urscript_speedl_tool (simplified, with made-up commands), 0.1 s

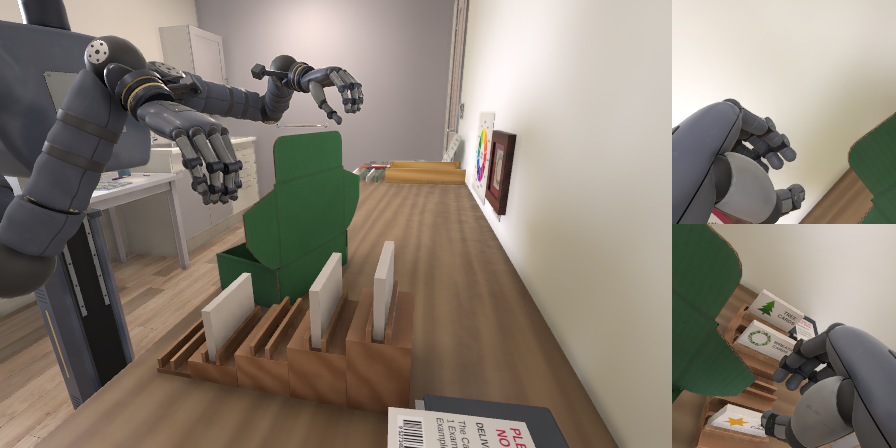R -168 101 458, 17 98 -9, 87 -19 -45, 28, tips 15 26 125, 21 68 126, 4 69 126, -13 69 122, -28 71 109. L 15 -2 747, 43 82 -39, -61 58 55, 22, tips 14 -28 124, 21 -65 126, 4 -65 126, -12 -66 122, -28 -68 109. Camera 327, -1 31 95, 100 2 0

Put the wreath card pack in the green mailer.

right: speedl(in_tool([-0.037, 0.247, 0.120, 0.12, 0.12, -0.37]), a=5)
right: rq_move(180)
right: set_thumb([0.000, 0.000, 0.000])
right: set_index([0.000, 0.000, 0.000])
right: set_middle([0.000, 0.000, 0.000])
right: set_ring([0.000, 0.000, 0.000])
right: set_little([0.000, 0.000, 0.000])
left: speedl(in_tool([0.000, 0.000, 0.000, 0.00, 0.00, 0.00]), a=5)
left: rq_move(197)
left: set_thumb([0.000, 0.000, 0.000])
left: set_index([0.000, 0.000, 0.000])
left: set_middle([0.000, 0.000, 0.000])
left: set_ring([0.000, 0.000, 0.000])
left: set_little([0.000, 0.000, 0.000])
